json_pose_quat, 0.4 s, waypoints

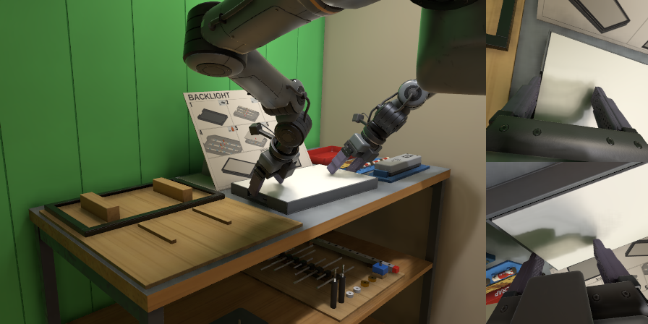R 523 -402 43, 61 12 -78, 9 97 21, 81. L 570 -129 43, 58 -22 -78, -8 -97 21, 81. Base. Camera -152 641 342, 71 -67 -22, -69 -73 0
{"right": {"position": [0.523, -0.402, 0.043], "rotation": [0.318, 0.075, 0.941, 0.087], "gripper": 0.081}, "left": {"position": [0.570, -0.129, 0.043], "rotation": [0.114, 0.944, -0.007, 0.310], "gripper": 0.081}, "base": [0.000, 0.000, 0.000]}

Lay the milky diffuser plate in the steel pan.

{"right": {"position": [0.523, -0.399, 0.041], "rotation": [0.326, 0.071, 0.938, 0.092], "gripper": 0.080}, "left": {"position": [0.569, -0.131, 0.041], "rotation": [0.116, 0.941, -0.007, 0.318], "gripper": 0.080}}
